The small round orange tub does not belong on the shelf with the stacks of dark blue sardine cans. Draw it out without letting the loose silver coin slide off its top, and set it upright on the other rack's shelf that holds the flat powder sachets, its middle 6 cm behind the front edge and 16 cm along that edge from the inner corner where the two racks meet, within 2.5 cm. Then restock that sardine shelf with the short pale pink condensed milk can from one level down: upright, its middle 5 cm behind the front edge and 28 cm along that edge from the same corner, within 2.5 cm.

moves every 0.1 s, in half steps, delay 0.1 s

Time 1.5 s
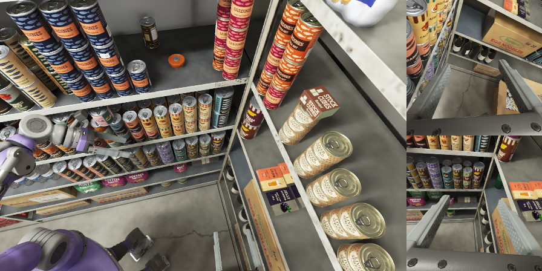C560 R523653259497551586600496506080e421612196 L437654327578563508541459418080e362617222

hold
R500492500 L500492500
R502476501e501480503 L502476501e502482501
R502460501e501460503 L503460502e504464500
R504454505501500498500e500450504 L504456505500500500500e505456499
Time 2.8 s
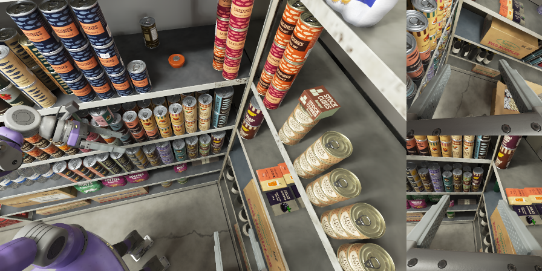C560 R522643258497551586600496506080e421601197 L437644326577563508541459418080e363608221

R492492521
R480484537
R469474561 L498498499
R465468579502502501500
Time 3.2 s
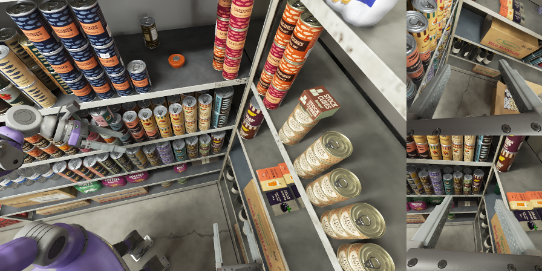C560 R520640265497551586600496506070e419601196 L437644327577563508541459418080e363608221

R460466590503502502500
R459464592504502500500
R458462594506504501500
R458462594506504501500
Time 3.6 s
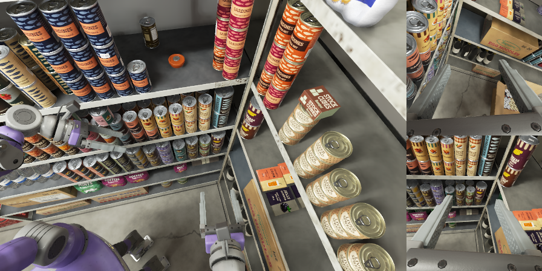C560 R510632287499549587600497504070e416602189 L437643327577563508541459418080e363608221

R457462596506504501500
R457462596505504503500
R458462594505504503500
R458462594506504501500
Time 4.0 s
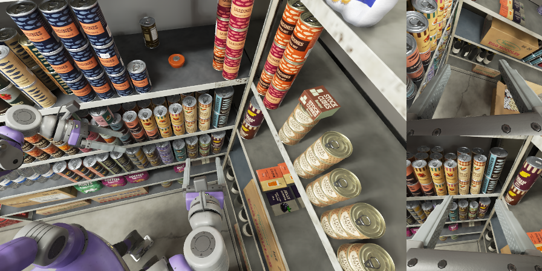C560 R501625305500546589600498501070e419601186 L437643327577563508541459418080e363608221

R458462594
R459464597506502501500
R461466598506504501500
R463466597506504501500
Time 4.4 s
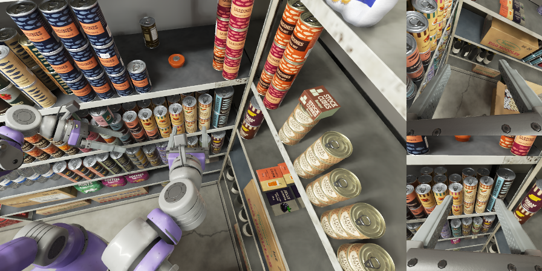C560 R491616329502543590600499498070e429601190 L437643327577563508541459418080e363608221

R465468598
R468472602503502502500
R473476605503502502500
R477480605504502500500
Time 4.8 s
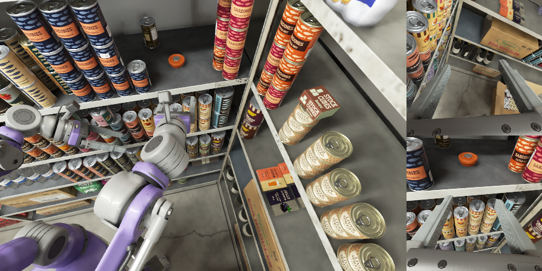C560 R485610348503541591600500496070e436601199 L437643327577563508541459418080e363608221

R483486604
R487492597
R493498579
R499500557
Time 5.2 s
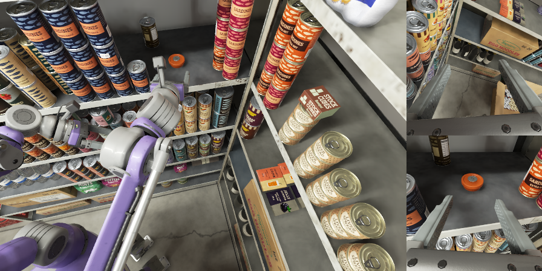C560 R481607370504540592600500496070e443606218 L437643327577563508541459418080e363608221

R501500526
hold
R499498497
hold
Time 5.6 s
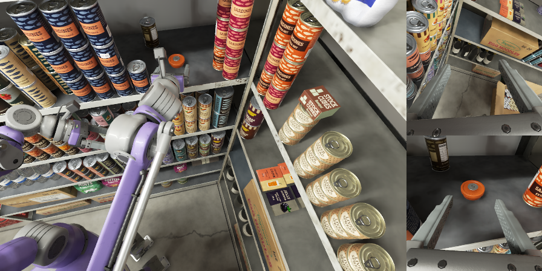C560 R481607376504539592600500496070e445609226 L437643327577563508541459418080e363608221

R500502507
R500510523
R499516541
R499522557497500501500
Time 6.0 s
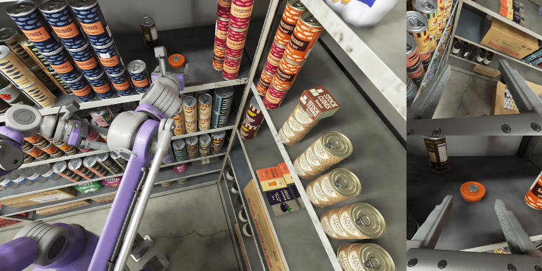C560 R481609380504539592600500496070e446611230 L437643327577563508541459418080e363608221

R499526564
R502524559
R502520548
R501514533
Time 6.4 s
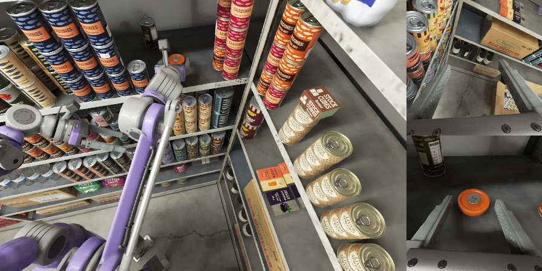C560 R481614393504541591600500496070e449621245 L438643327577563508541459418080e363608221

R501510522
R500504512
hold
hold
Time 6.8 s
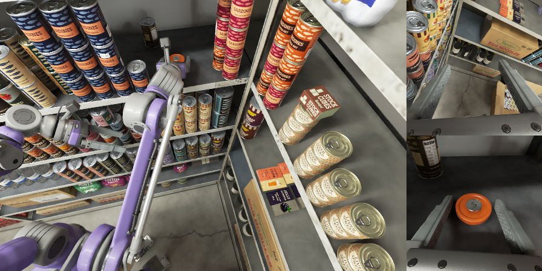C560 R481616396504541591600500496070e450625249 L437643327577563508541459418080e363608221

hold
hold
R500500500500500500497
hold
hold
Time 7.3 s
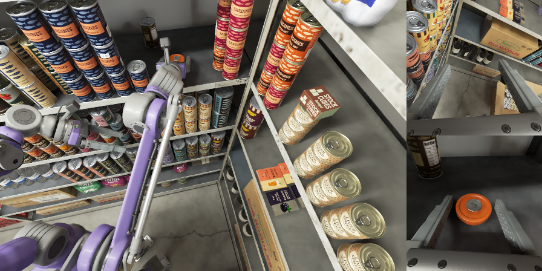C560 R481616396504540591600500496070e450625249 L437643327577563508541459418080e363608221

R500500500500500500497
hold
R500500500500500500497
hold
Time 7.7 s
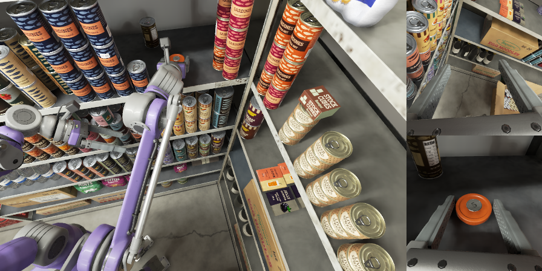C560 R481616396504540591600500496064e450625249 L437643327577563508541459418080e363608221

R500500500500500500497
hold
R500500500500500500497
hold
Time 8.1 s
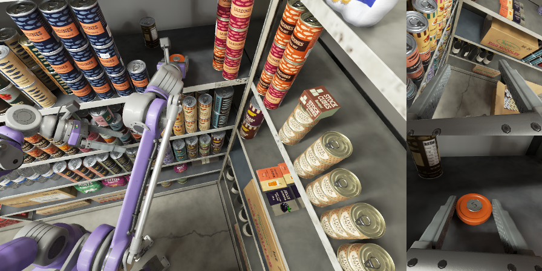C560 R481616396504540591600500496058e450625249 L437643327577563508541459418080e363608221

hold
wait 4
R501496494
R500490488
R499482483
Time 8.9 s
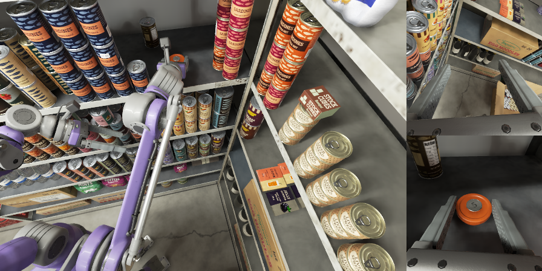C560 R482615395504541591600500496057e450625248 L437643327577563508541459418080e363608221

R498478480
R500480481
R500484484
hold
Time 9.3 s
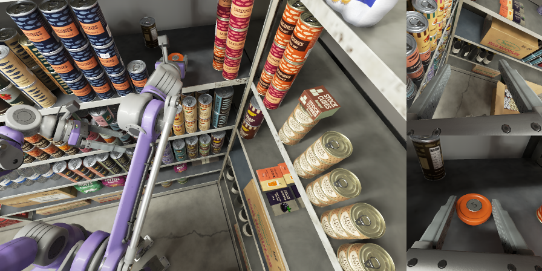C560 R481611391504541591600500496057e449622245 L437643327577563508541459418080e363608221

R499498497
hold
hold
R500498484
R500498465
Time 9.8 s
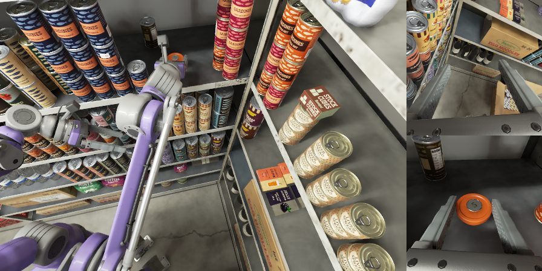C560 R481610390504541591600500496057e448619242 L438643327577563508541459418080e363608221

R498498441
R497498424
R497498407
R497500398
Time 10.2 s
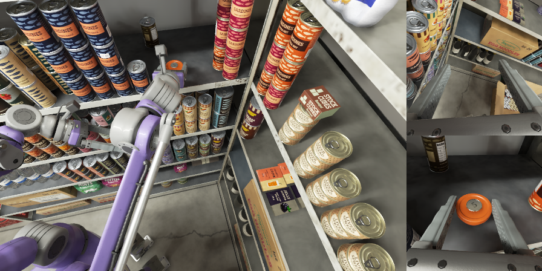C560 R481610376504540592600500496057e444607222 L437643327577563508541459418080e363608221

R499502400
R504508407498502499500
R518524418498506499500
R536542428500510500500
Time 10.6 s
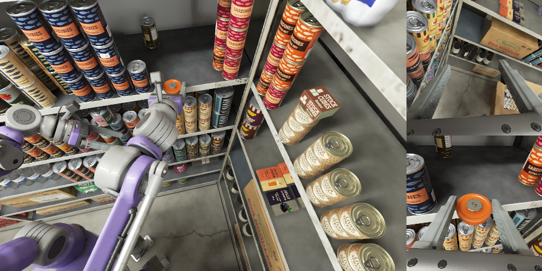C560 R481611357504540591600500495057e439602206 L437643327577563508541459418080e363608221

R554558441499514502500
R563570453497516501500
R569578466498518499500
R574582474500518500500
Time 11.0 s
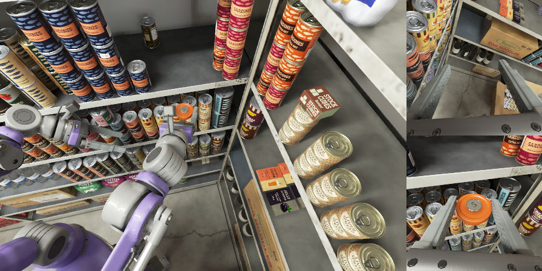C560 R491623344513540591599500486057e434601196 L437643327577563508541459418080e363608221

R575582479500520500500
R576582482498520499500
R573582483498520499500
R576582482498520499500
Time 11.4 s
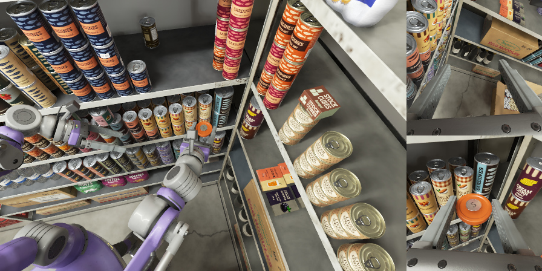C560 R510643338528540587595500470057e436601199 L437643327577563508541459418080e363608221

R576582482499518502500
R575580484499518502500
R578578486498520499500
R582576488498520499500
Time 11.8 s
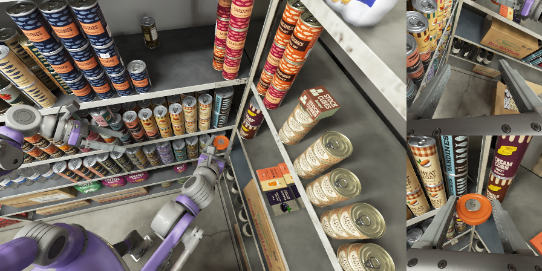C560 R526661335539540583590500457057e442603207 L437643327577563508541459418080e363608221

R585572494500518500500
R588566501500518500500
R589554506497514501500
R587542514497510501500
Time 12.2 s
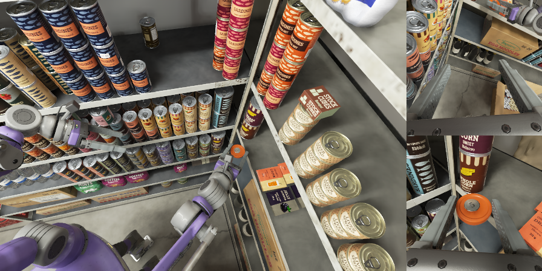C560 R543675334549540577584500446057e451607216 L437643327577563508541459418080e363608221

R581528520
R572518524500502500500
R561516522
R550518518
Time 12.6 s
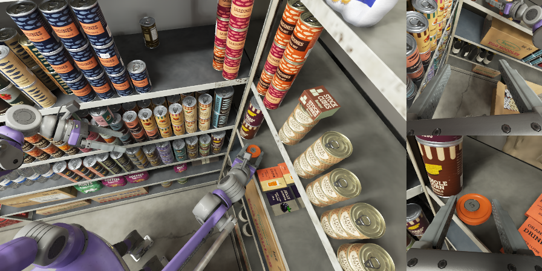C560 R560682338553541575582500442057e462614225 L438643327577563508541459418080e363608221

R534524513
R519528507
R508524502
R502516501
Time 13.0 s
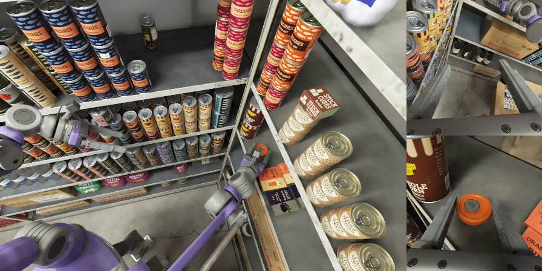C560 R569687341553541575582500442057e468620230 L438643327577563508541459418080e363608221

R499508502
hold
hold
R500500500500500500513
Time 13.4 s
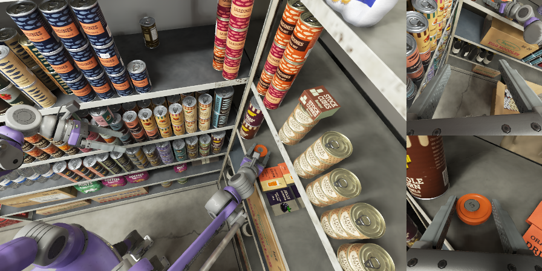C560 R569689341553541575582500442057e469621230 L437643327577563508541459418080e363608221

hold
hold
hold
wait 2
R489490484500500500506 L500518496
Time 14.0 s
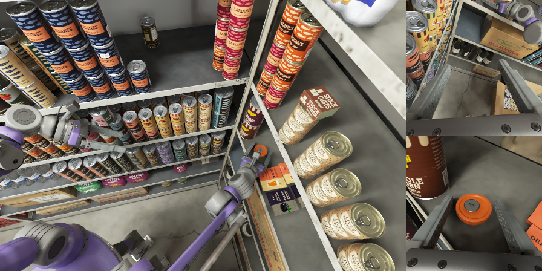C560 R569689341553541575582500442070e469621230 L437643327577563508541459418080e363608221

R475478467 L502538489
R461466449 L503560483
R448456439 L502576480
R432452446500496500500 L503586479
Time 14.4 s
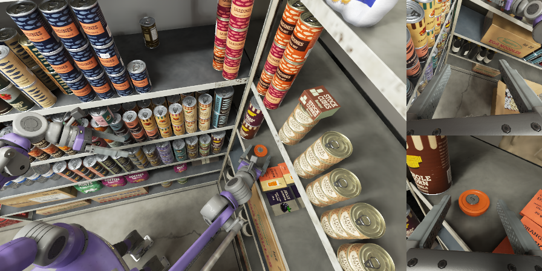C560 R564685335553540575582500442076e464615225 L438651325577563508541459418080e362609220

R418454458500492500500 L504590477
R406458474500490500500 L504592477
R399460486500486500500 L503592476
R394464498500480500500 L504592477
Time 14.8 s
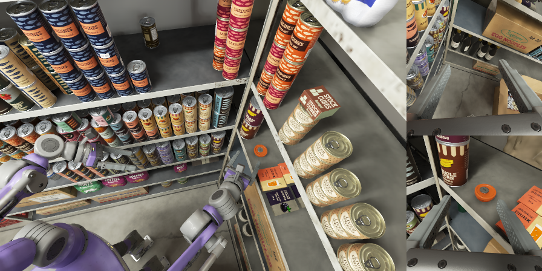C560 R546675325549541577584500446076e450606212 L439671320578563508541459418080e359610219

R393466504500478500500 L504590477
R393468508500478500500 L504586477
R392468510500476500500 L504580481
R392470510500476500500 L503562483
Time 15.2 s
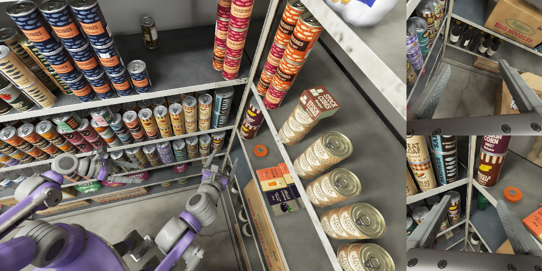C560 R520666325535541584592499462076e436601199 L440693314578562508541459418080e359606227

R392470510500476500500 L502542489
R392468510499478502500 L500520496
R390470509499478502500 L499506497
R391470507500476500500
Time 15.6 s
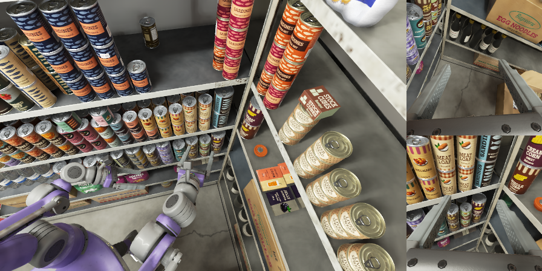C560 R496660328520542589597500478076e429601189 L441701312578563508541459418080e360604232

R391468507500476500500
R393468508500476500500
R393470508502476501500
R391470507502476501500
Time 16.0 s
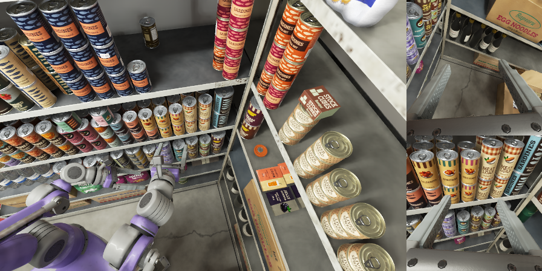C560 R475653329507542590600499493076e427601182 L440701312577563508541459418080e360604232

R389468506499478502500
R390468509499478502500
R392468510500478500500
R392470513500480500500
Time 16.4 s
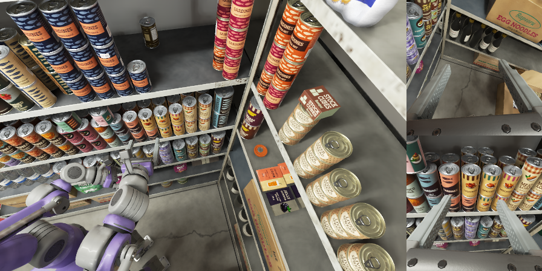C560 R451647331491542590600500510076e429602175 L440701312577563508541459418080e360604232

R393470516500484500500
R398470523502488501500
R407474528502492501500
R429482537
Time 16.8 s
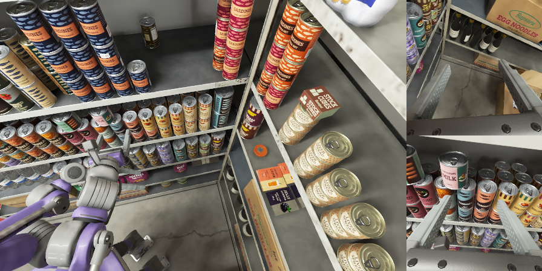C560 R425639335480542588598499522076e435602177 L440701312577563508541459418080e360604232

R453488537
R477494523
hold
hold
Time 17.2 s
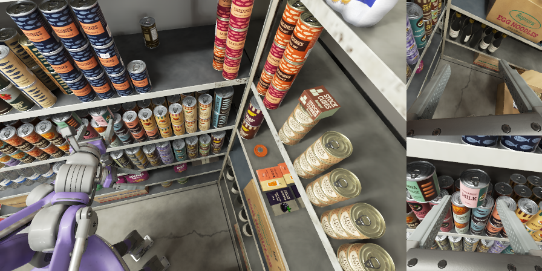C560 R416637341479542588597500523076e436602182 L440701312577563508541459418080e360604232

hold
R496510519
R491520539
R486526555499500502500
